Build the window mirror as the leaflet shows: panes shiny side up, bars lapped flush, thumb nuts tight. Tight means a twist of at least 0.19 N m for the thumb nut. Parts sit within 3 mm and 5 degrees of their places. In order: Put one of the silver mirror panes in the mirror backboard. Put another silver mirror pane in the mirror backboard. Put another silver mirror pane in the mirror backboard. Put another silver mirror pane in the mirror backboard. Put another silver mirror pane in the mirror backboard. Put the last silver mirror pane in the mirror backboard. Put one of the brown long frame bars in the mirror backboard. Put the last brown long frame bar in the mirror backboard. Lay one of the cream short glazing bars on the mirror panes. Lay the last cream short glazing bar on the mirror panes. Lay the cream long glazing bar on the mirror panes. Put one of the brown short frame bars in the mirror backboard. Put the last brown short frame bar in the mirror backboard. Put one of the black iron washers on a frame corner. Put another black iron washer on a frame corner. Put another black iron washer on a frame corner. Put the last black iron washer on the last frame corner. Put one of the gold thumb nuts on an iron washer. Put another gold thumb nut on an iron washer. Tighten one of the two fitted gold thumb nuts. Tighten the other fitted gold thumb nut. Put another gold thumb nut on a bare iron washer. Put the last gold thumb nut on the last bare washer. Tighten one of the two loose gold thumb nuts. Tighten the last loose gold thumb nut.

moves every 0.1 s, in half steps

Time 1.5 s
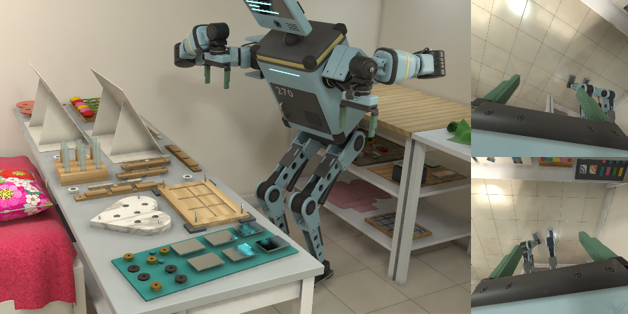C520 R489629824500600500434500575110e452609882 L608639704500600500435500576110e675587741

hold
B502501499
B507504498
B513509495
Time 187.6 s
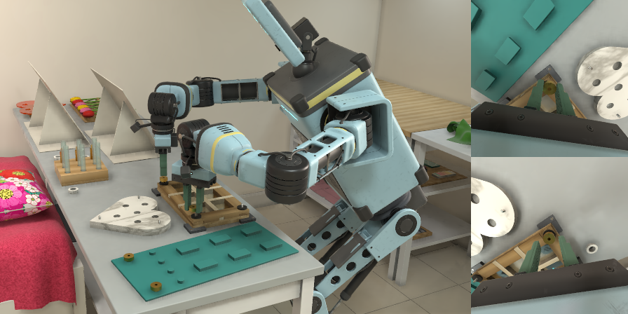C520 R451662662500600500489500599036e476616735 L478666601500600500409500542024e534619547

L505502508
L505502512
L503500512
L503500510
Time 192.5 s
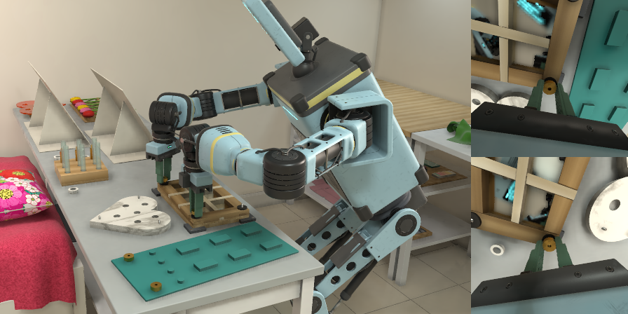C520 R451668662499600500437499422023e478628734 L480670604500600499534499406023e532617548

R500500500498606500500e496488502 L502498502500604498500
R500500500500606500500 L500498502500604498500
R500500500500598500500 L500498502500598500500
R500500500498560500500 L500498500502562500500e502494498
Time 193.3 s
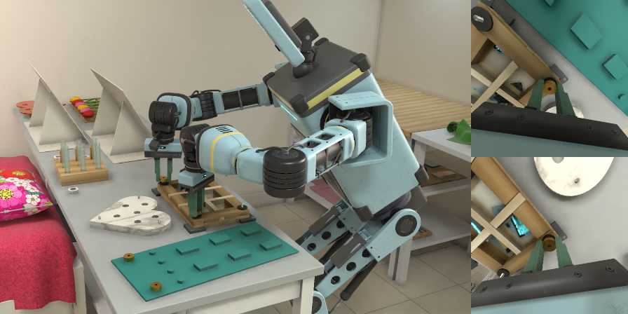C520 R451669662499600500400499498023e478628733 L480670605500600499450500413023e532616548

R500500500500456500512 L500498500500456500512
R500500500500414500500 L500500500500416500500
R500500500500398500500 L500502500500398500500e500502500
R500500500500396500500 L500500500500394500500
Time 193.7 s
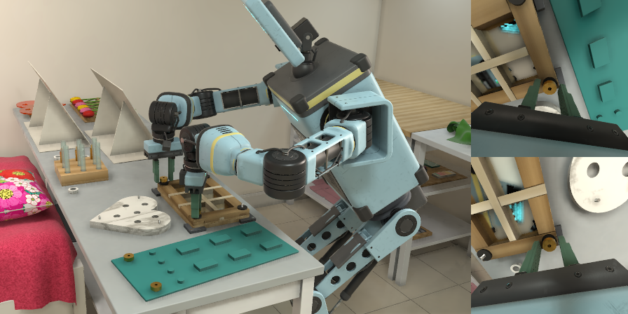C520 R451669662499600500415499448035e477626734 L480670605500600499501499400035e532616548

R500500500500394502500 L500500500500394500500
R500498500500394502500 L500500500500396500500e498502502
R500500500502396500500 L500500500500396500500
R500500500502396500500 L500500500500394500500
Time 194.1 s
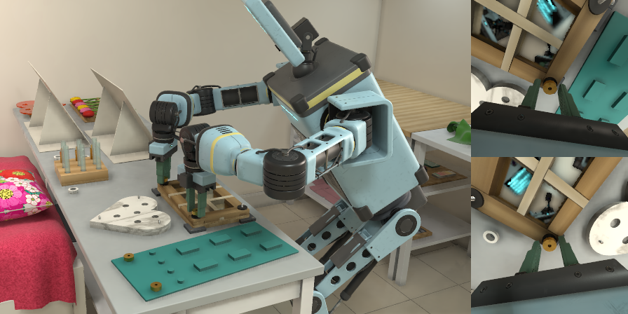C520 R451668662498600500479500402035e477624735 L480670605500600500573499432035e532617548

R500500500500394500500 L500502500500394500500e500502500
R500500500500394500500 L500500500498396500500
R500500500500394500500 L502498500500396500500
R500500500500396500500 L500500500500394500500
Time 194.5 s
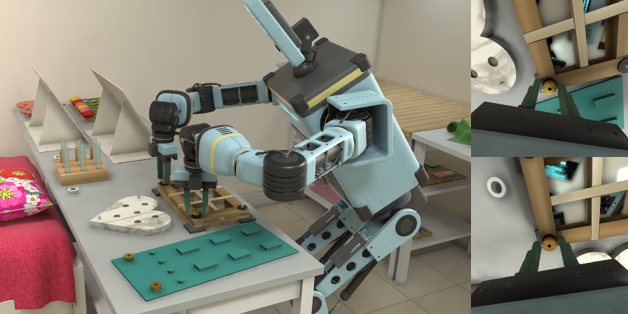C520 R451668662499600499556500417035e476622735 L480670605500600500600500505035e533618548

R500500500500396500500 L500502500500394500500e500500500
R498500500500394500500 L500500502500394500500
R498500500502394500500 L500498500500394500500
R500500500502396500500 L500500500500396500500
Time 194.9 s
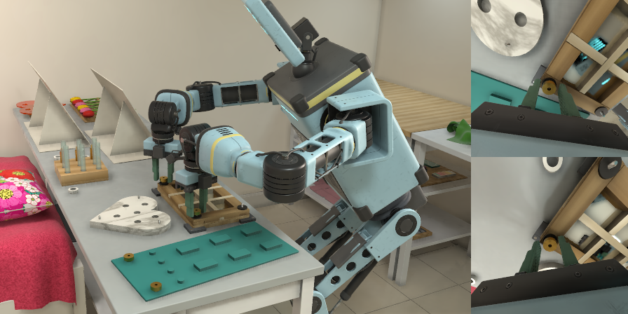C520 R451668662499600499596501473035e476620735 L480670605501600499572500569035e532619548

R502500500500396500500 L500500500500396500500e500500500
R500500500500394500500 L500502500500394500500
R500498500500394500500 L500500500500394502500
R500500500500394500500 L500500500500396500500
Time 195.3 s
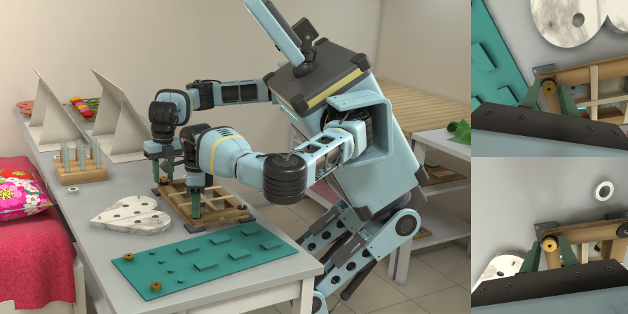C520 R451668662499600500580501559035e476619735 L480670605500600500490500600035e533620549

R500500500500396500500 L500500498500396500500e500500500
R500500500500396500500 L500500500500394500500
R500500500500394500500 L500500500500394500500
R500500502502394500500 L500500500500396500500
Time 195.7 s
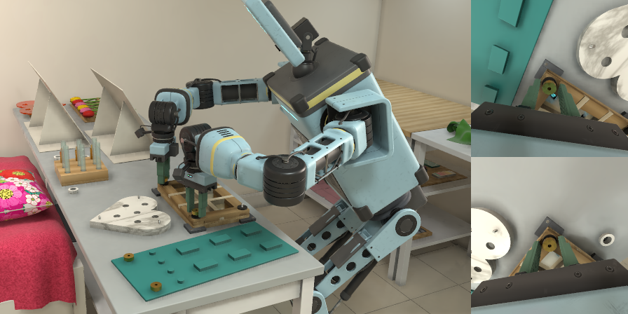C520 R451668662499600500513500599035e476617735 L480670605501600500421501562035e533621549

R500500500502396500500 L500500500500396500500e500502500
R500500500500396500500 L500500500500394502500
R500500500500394500500 L500500500500394502500
R500500500500408500484 L500500500500410500484
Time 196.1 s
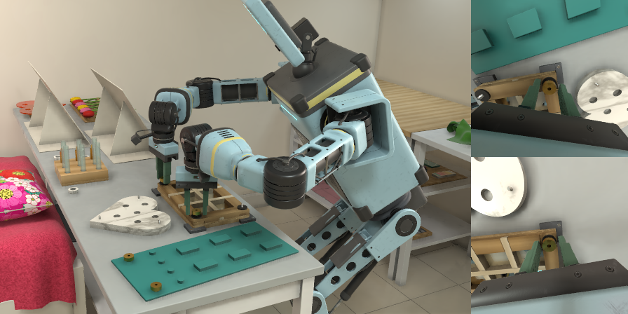C520 R451669662499600500437499578035e476616735 L480670605500600500401500486035e533622549

R500500500500484500500 L500500500500484500500e500498500
R500500500500564500500 L500500500500564500500
R500500500500600500500 L500500500500600500500
R500500500500606500500 L500500500500606500500e498490500
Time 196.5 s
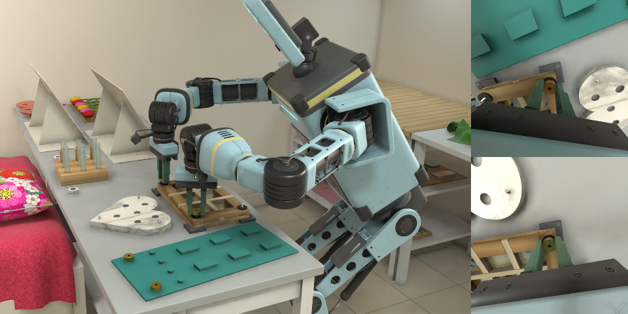C520 R451669662499600500460499592023e476617735 L480670605500600500401500513023e533622549

R500500500500606500495 L500500500500606500495
R500500500500606500500 L500500500500604500500
R500500500498606500500 L500500500500604500500
R500500500498604500500 L500500500500606500500e498490500
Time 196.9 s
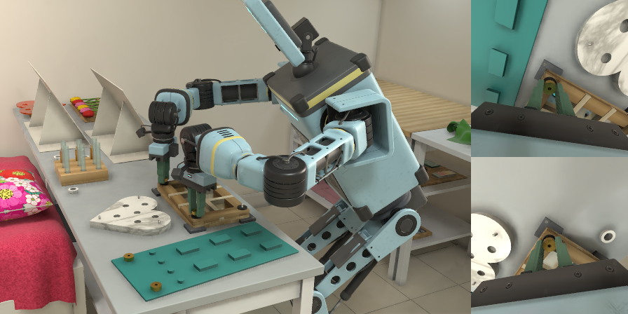C520 R451669662499600500539500592023e476618735 L480670605500600500440500580023e533621548

R500500500500604500500 L500500500498606500500
R500500500500606500500 L498500500498606500500
R500498500498606500500 L498500500500606500500
R500498500498606500500 L498500500500604500500e498492500
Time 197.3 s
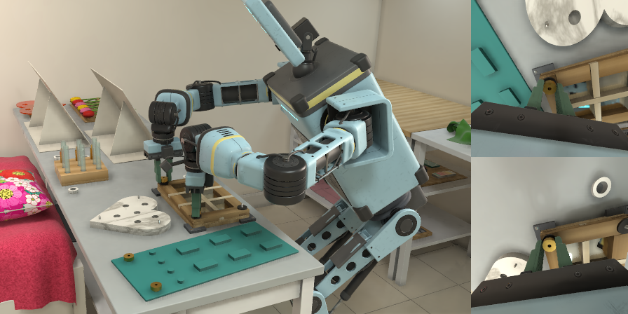C520 R451669662499600500593501536023e476620735 L480670604500600500517500599023e533620548

R500498500498606500500e500502502 L500500500500604500500
R500498500500604500500 L500500500500606500500
R500498500500604500500 L500500502500606500500
R500498500500606500500 L500500502500606500500
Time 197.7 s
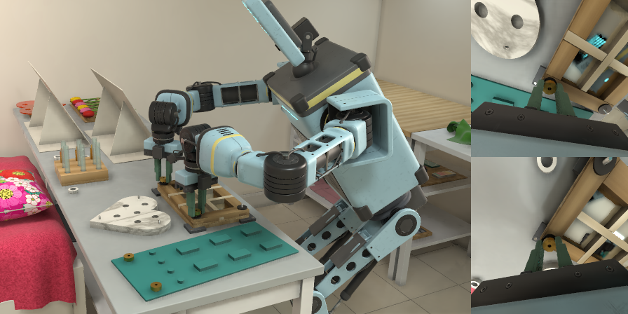C520 R451669662499600500591501458023e476621735 L480670604500600500583500556023e533618548

R500498500498606500500 L500498502498606500500
R500498500498606500500 L500498502498606500500e498492500
R500498500500606500500 L500498502500606498500
R500498500500604500500 L500498502500604498500
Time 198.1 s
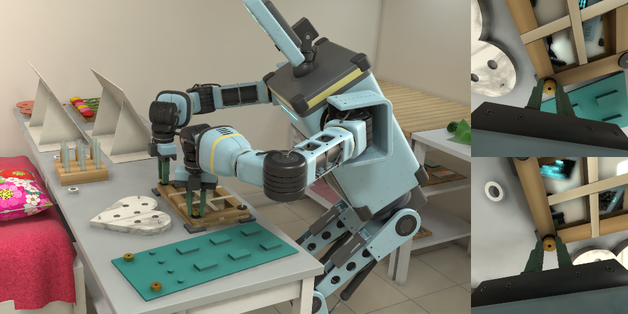C520 R451669662499600500532500405023e477623735 L480670604500600499598499479023e533618548

R500498500498604500500 L500498502500604500500e498490500
R500498500500606500500 L500498502500606500500
R500498500500606500500 L500498502500606500500
R500498500498606500500 L502498502500606500500
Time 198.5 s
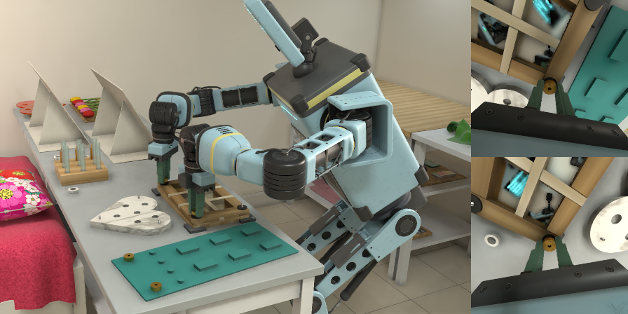C520 R451669662499600500454500411023e477625734 L480670604500600499553499415023e532617548

R500498500498606500500e502506500 L502498502500606498500
R500498500500604500500 L500498502500606498500
R500498500500604500500 L500498502500606500500e502492498
R500498500498598500500 L500498500500598500500
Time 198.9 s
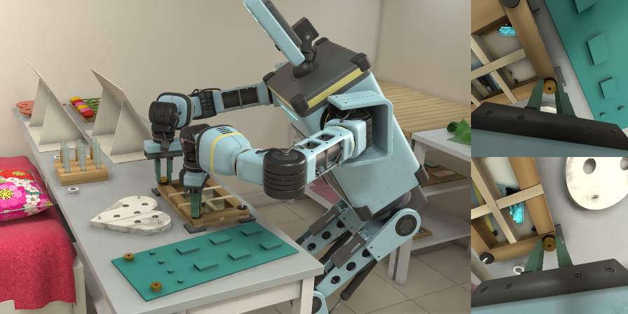C520 R451669662499600500404499471023e478627734 L480670605500600499475499403023e533616548

R500498500498562500500 L500498500500560500500
L500498500500520500500
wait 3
R500498500500500500500
R500496500 L500496500
hold
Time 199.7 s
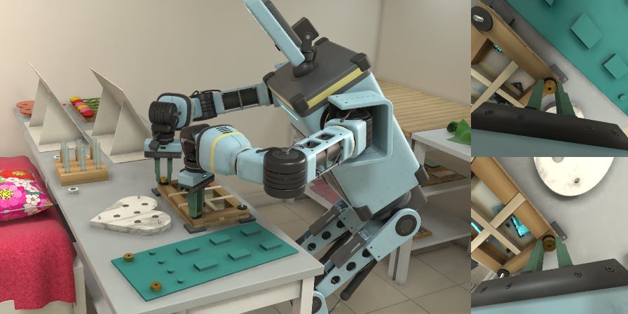C520 R451669662499600500400499498023e478628733 L480670605500600499450499413023e533616548

hold
R500496500500456500514 L500496500500456500514
R500496500500410500512 L500498500500410500512e502498498
R500498500502396500500 L500498500500396500500
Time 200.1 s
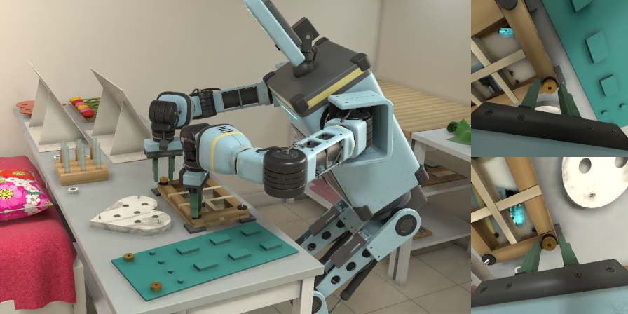C520 R451668662499600500410499456035e477627734 L480670604500600499491499400035e532616548

R500502500502396500500 L502500500500396500500
R500502500500394500500 L500502500502394500500
R500500500500394500500 L500500500500394500500e502500498
R502500500500394500500 L500500500500394500500
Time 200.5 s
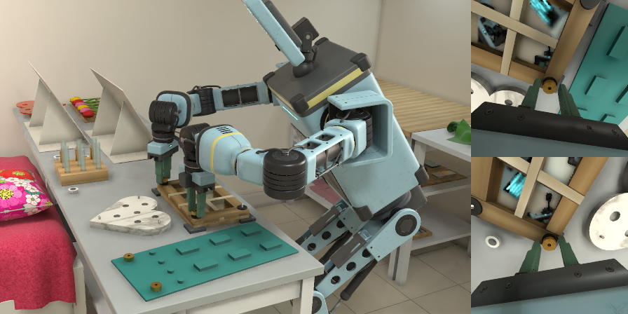C520 R451668662499600500469499405035e477624734 L480670604500600499566499425035e533617548

R502500500500396500500 L500500502500396500500
R500500500500396500500 L500500500500396500500
R500500500502394502500 L500500500500394500500e500500500
R500500500500394502500 L502502500500394500500
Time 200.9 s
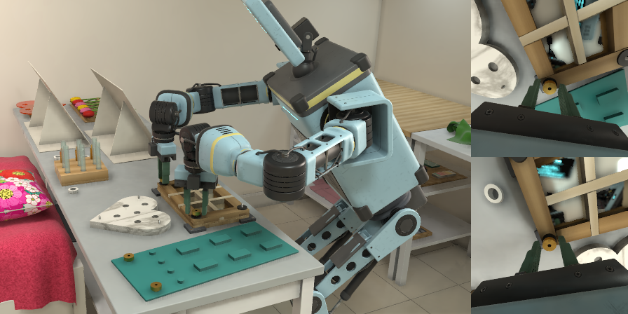C520 R451668662498600500538500408035e477622735 L480670605500600499599500485035e532618548

R500500500500396500500 L500500500500394500500
R500500502502396500500 L500500500500396500500e500502500
R500500500502394500500 L500500500500396500500
R500500500500394500500 L500500500500394500500
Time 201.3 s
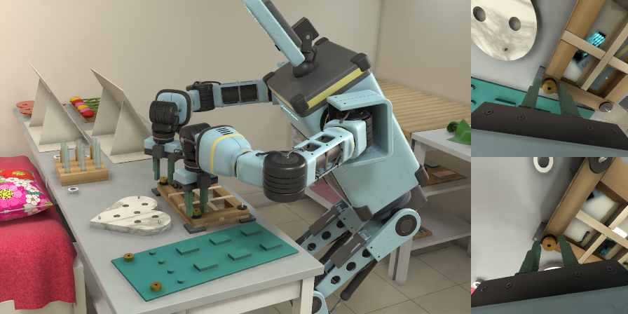C520 R451668662499600500596501473035e476620735 L480670605501600499573500569035e533618548

R500500500500396500500 L500500500500394500500e500502500
R500500500500396500500 L500500500500396500500
R500500500500394500500 L500500500500396500500
R498498500502394500500 L500500500500394502500
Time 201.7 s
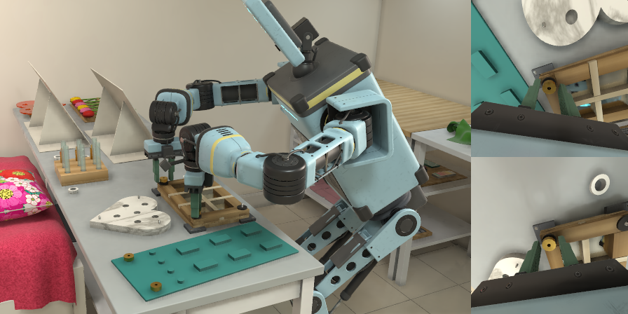C520 R451668662499600499591501542035e476619736 L480670605501600500511500599035e533619549

R500498500502394500500 L500500500500394500500e500500500
R500500500500394500500 L500500500500394500500
R500502500500396500500 L500500500500396500500
R500500500502396500500 L500500500500396500500
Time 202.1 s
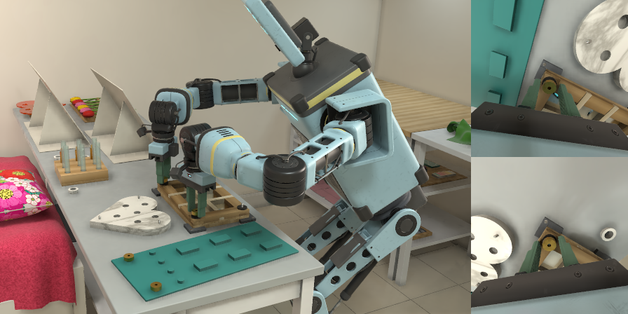C520 R451668662499600500523500597035e476618735 L480670605501600500428501570035e533620549

R500500500502394500500 L500500500500394502500e500500500
R500500500500394500500 L500500500500394502500
R500500500500396500500 L500500500500394500500
R500498500500396500500 L500500500500396500500
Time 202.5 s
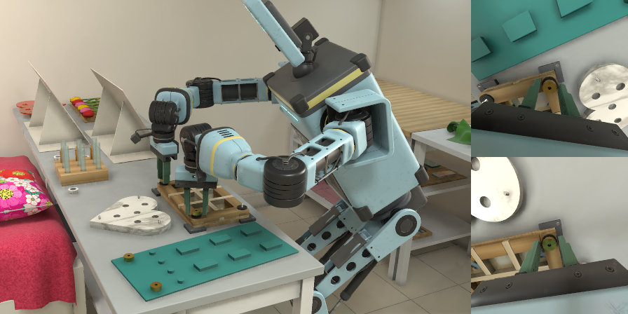C520 R451668662499600500446499584035e476617735 L480670605500600500400500496035e533621549

R500500500500410500484 L500500500500410500484e500500500
R500500500500484500500 L500500500500484500500
R500500500500564500500 L500500500500564500500
R500500500500598500500 L500500500500600500500
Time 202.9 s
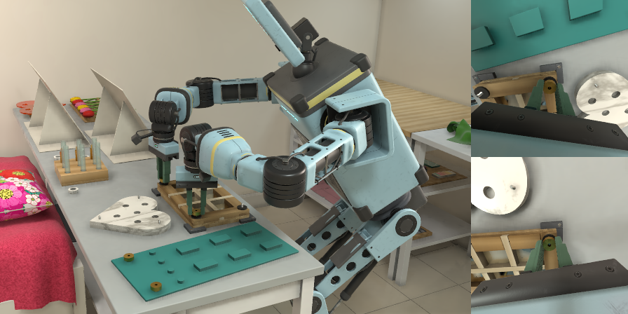C520 R451668662499600500451500587023e476616735 L480670605500600500400500503023e533622549

R500500500500604500500 L500500500500606500500
R500500500500606500495 L500500500500604500495e502492498
R500500500500606500500 L500500500500604500500
R500500500500606500500 L500500500500606500500
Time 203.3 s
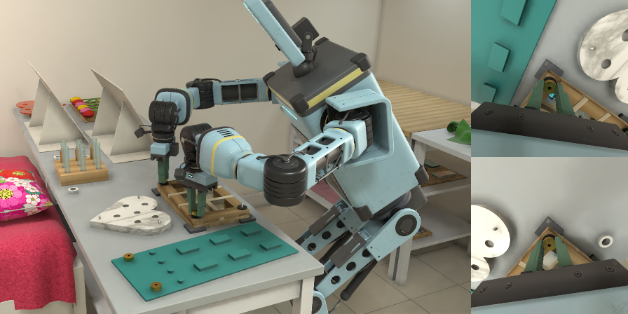C520 R451668662499600500529500596023e476618735 L480670605500600500432500574023e533621548

R500500500498606500500 L500500500500606498500e498492500
R500500500498606500500 L500500500500606498500
R500500500498604500500 L498500500500606500500
R500500500498604500500 L498500500500606500500
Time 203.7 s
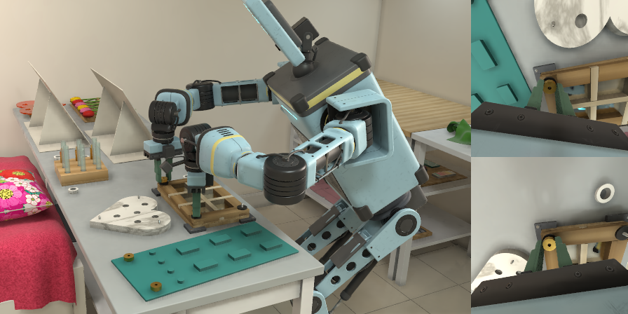C520 R451668662499600500589501546023e476619735 L480670604501600500507500600023e533620548

R500500500498606500500 L498498500500604500500e498490500
R500500500500606500500 L498498500500604500500
R500500500500606500500e500500500 L500498502500606500500
R500500500498604500500 L500498502500606500500
